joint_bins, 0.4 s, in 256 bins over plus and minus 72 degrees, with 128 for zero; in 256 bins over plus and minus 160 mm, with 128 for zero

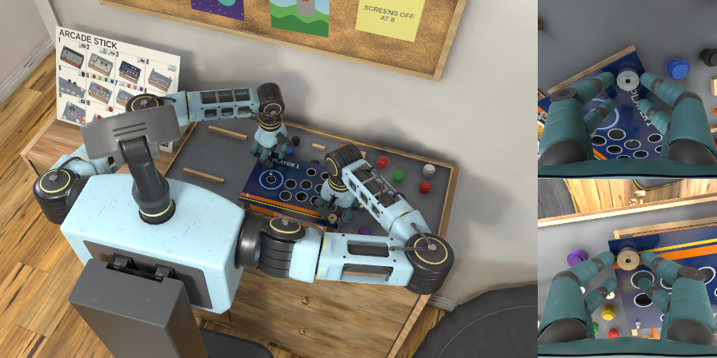R joints 58 86 -66 132 83 -85 -32, 350 -314 88, 0 0 -100, 21 98 0, 28, tips 19 -22 131, 19 22 131, -19 21 131, -19 -22 131. L joints 86 -9 -93 55 -91 86 32, 492 -101 89, 0 0 -100, 85 -53 0, 28, tips 19 22 131, 19 -23 131, -19 -22 131, -19 22 131. Torso joints 814. Base. Camera -392 -354 1227, 57 17 -81, 26 -96 -1

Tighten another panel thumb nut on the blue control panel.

136 127 120 132 127 128 45 65 128 128 128 128 128 128 128 128 128 128 128 128 128 124 128 117 128 128 209 65 128 128 128 128 128 128 128 128 128 128 128 128 128 128 128 128
